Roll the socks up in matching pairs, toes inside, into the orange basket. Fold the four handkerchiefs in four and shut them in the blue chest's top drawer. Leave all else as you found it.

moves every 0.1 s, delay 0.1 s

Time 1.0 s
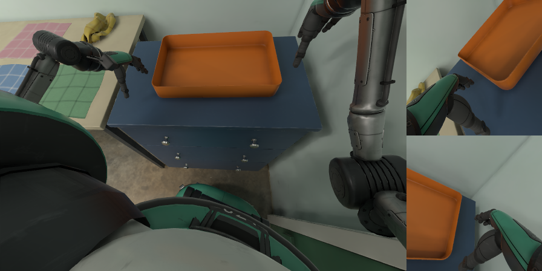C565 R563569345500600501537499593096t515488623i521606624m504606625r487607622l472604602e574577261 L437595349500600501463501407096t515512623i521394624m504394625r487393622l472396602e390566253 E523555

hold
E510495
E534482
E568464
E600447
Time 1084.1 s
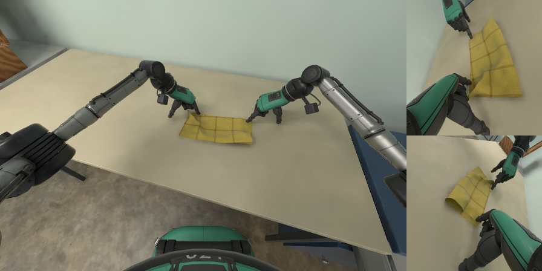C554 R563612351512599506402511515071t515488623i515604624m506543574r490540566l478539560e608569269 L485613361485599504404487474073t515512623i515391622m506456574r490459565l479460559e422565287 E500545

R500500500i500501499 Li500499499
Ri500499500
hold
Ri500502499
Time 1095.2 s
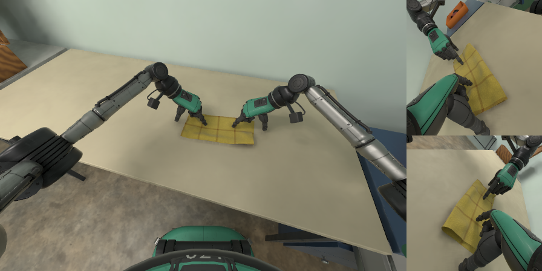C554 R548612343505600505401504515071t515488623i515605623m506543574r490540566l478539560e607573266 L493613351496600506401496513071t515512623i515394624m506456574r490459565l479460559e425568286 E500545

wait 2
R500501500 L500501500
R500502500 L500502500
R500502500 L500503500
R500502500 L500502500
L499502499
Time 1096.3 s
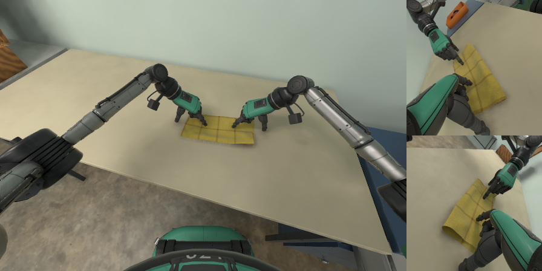C554 R548614344505600505401504515071t515488623i515605623m506543574r490540566l478539560e607573266 L492614351497600506401497513072t515512623i515394623m506456574r490459565l479460559e425568286 E500545

hold
hold
R500501500 L500502500i500502501
Ri501499500
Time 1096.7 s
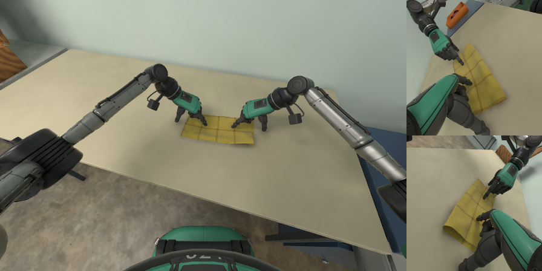C554 R548614343505600505401504515072t515488623i515606623m506543574r490540566l478539560e607573266 L492614351497600506401497513072t515512623i515393623m506456574r490459565l479460559e425568286 E500545

R499501500
R498502500 L502503500
R496502501 L504503499
R495503501499499499500 L505503499
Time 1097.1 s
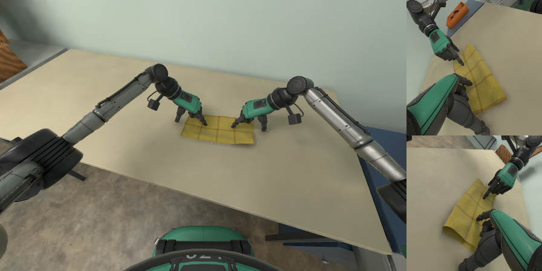C554 R548614344504600505401504515071t515488623i515605623m506543574r490540566l478539560e607573266 L493614351498600506401497513071t515512623i515395624m506456574r490459565l479460559e425568286 E500545

R495503501i501498500 L505503499500501502500
R496503501i501497501 L504504500
R496503500i501496501 L504504500
R495503500i501496502 L505504499i501500500
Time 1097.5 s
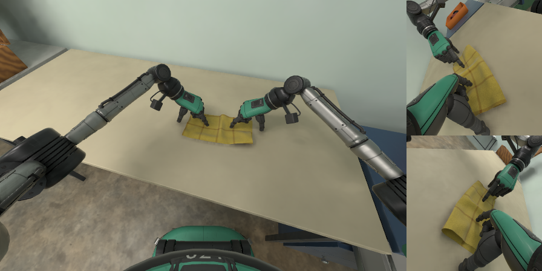C554 R546614344504600505401504514070t515488623i515603624m506543574r490540566l478539560e605574268 L495614351497600506401496514071t515512623i515395624m506456574r490459565l479460559e426568287 E500545

R495504501i501496502 L505503499
R495504501i501496501 L505504499499500502500i501499500
R496505501i501497501 L504504499
Li502496499
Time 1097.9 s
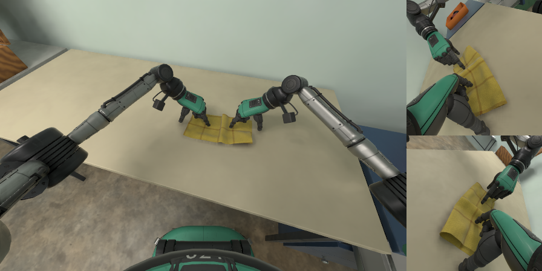C554 R544613344504600505401503514067t515488623i515596626m506543574r490540566l478539560e604574269 L497614351497600506401497514070t515512623i515397625m506456574r490459565l479460559e427568287 E500545

R500505500
hold
Ri501502500
Ri501503499
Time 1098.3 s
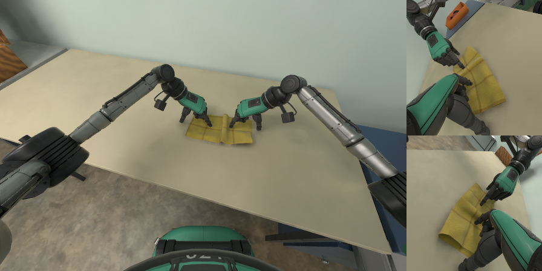C554 R543613344504600505401503514066t515488622i515594627m506543574r490540566l478539560e604574269 L497614351497600505401496514072t515512623i515393623m506456574r490459565l479460559e428568287 E500545

Ri501504499
Ri501504499
Ri501504499 Li501501500
R500505500
hold
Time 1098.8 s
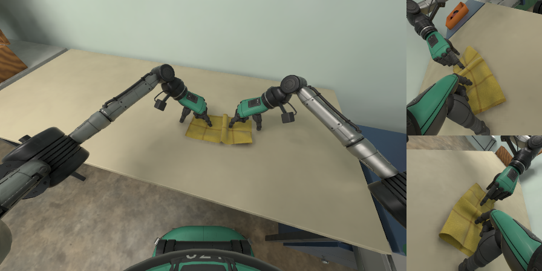C554 R543613344504600505401503514067t515488622i515596626m506543574r490540566l478539560e604574269 L497614351497600505401496514072t515512623i516393623m506456574r490459565l479460559e428568287 E500545

Ri501502500
Li501502501
Ri501501500
Ri501500500 Li500503501
hold
Li500505501
Ri501499501 Li501506502
Li501507502
L499503501i501509503
